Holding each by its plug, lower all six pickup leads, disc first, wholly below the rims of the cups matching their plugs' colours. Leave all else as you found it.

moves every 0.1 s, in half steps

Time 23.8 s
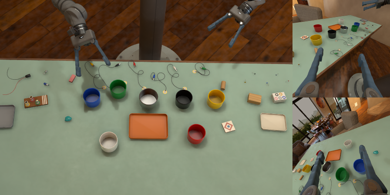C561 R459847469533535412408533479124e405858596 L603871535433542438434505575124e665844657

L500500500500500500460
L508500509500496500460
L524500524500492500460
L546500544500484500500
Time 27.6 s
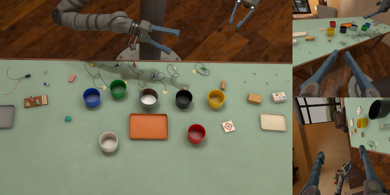C561 R549842507595518475483598504124e414858553 L624871554450542424418505557023e667814681

R585510604541468500500e540484422
R575510594528470510500e550490421
R569510586516470515500e560492420
R563512581506470519500e566490421
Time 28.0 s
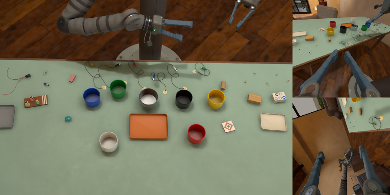C561 R563843523597523496478596520124e422857540 L624871554450542424418505557023e667814681

R558514575498470521500e573486420
R552516572492472524500e577480418
R547518568488472528500e580472418
R538520565483474529500e581464420
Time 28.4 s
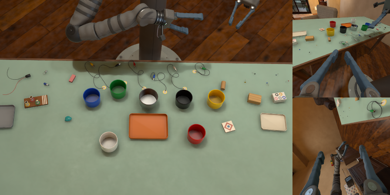C561 R572846536593536511463592513124e435855527 L624871554450542424418505557023e667814681

R530524556479476530500e580454424
R522528548477478532500e577446427
R514530539475480531500e575436431
R509532527470482533500e574428435
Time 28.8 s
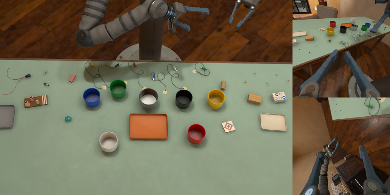C561 R577851545582554517446584495124e449847514 L624871554450542424418505557023e667814681

R501534518467486533500e570422441
R496534504465488532500e567416446
R489532491463492531500e561412452
R484528480460494531500e560408459
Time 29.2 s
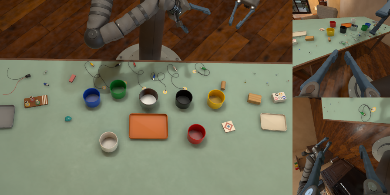C561 R577856547569571510432569474124e460833504 L624871554450542424418505557023e667814681

R481524471460496531500e555406466
R479518462459496529500e552406471
R478514452459500527500e546406476
R477508445459500524500e542408483
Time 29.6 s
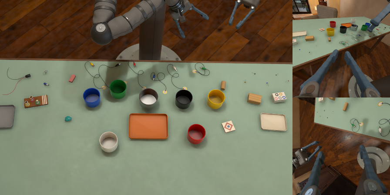C561 R573860541556582492423549459124e469817499 L624871554450542424418505557023e667814681

R476502441461502522500e537410487
R474496439462504521500e534412493
R474490439462506518500e531416496
R476486441464506517500e528422501
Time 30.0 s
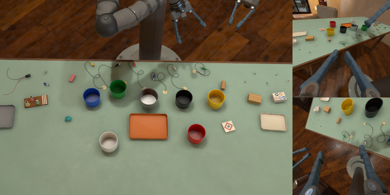C561 R569860530545584472417528451124e474802497 L624871554450542424418505557023e667814681

R477484442465504516500e524428502
R478482444470504514500e521434505
R481480450473506512500e517440506
R482480457476506509500e515448508
